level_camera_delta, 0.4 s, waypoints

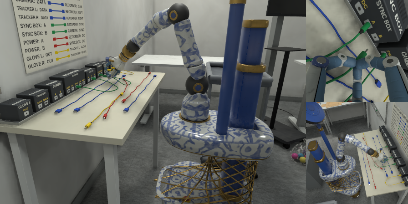R -270 315 1300, -65 73 19, -11 -33 94, 1, tips 0 -10 133, 5 3 130, -9 6 133. Base. Camera 1156, 0 35 94, 100 -1 0

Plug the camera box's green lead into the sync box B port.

R482502504500500500499t500506496i497498498m507495494 B500500500
